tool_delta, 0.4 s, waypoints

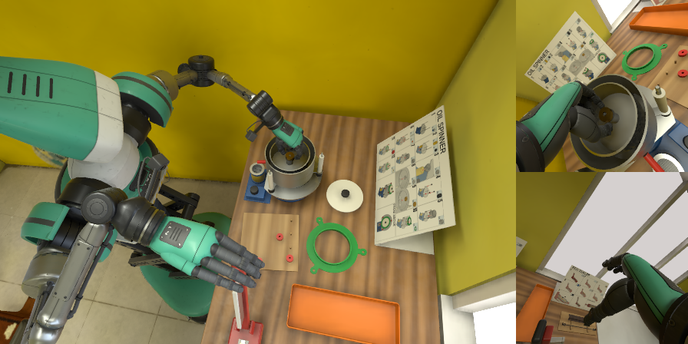R -92 558 148, 46 87 -19, 80 -50 -33, 96, tips 15 -12 123, 21 106 124, 4 106 125, -13 107 122, -28 104 102. L 32 936 602, 0 100 0, -89 0 45, 19, tips 15 -23 124, 15 -71 125, 6 -43 74, -10 -40 66, -21 -39 59. Base. Camera 1129, -7 86 50, 100 8 0

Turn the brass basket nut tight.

R500500500 L500500500500500500494t500497500i500504500m500500500r500499499l500500499 B500500500
